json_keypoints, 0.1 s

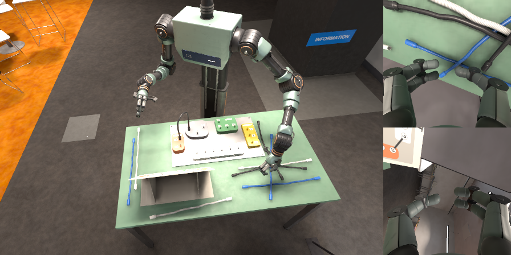R 533 -161 421, 90 44 -1, -17 36 92, 23, tips 0 -20 129, 12 19 131, -12 20 131. L 400 532 87, 31 -1 -95, -70 68 -24, 26, tips 0 22 129, 12 -21 131, -12 -21 131. Base. Camera 1046 409 1188, -55 -29 -78, -43 90 -4
{"right": {"points": [425.1, -213.9, 422.0, 536.3, -168.6, 400.9, 529.2, -153.1, 440.3], "thumb": [0.0, -20.4, 129.4], "index": [11.5, 19.5, 131.0], "middle": [-11.5, 19.7, 130.9]}, "left": {"points": [362.6, 533.9, 201.1, 383.4, 547.9, 81.5, 415.8, 516.5, 92.5], "thumb": [0.0, 22.3, 129.4], "index": [11.5, -21.2, 130.6], "middle": [-11.5, -21.5, 130.7]}, "base": [0.0, 0.0, 0.000]}

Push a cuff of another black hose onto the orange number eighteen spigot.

{"right": {"points": [425.2, -214.1, 421.9, 536.5, -168.8, 401.0, 529.3, -153.3, 440.3], "thumb": [0.0, -20.3, 129.4], "index": [11.5, 19.4, 131.0], "middle": [-11.5, 19.8, 130.8]}, "left": {"points": [348.0, 565.9, 184.0, 358.8, 590.4, 64.7, 391.3, 557.7, 70.0], "thumb": [0.0, 22.5, 129.4], "middle": [-11.5, -21.5, 130.6]}}
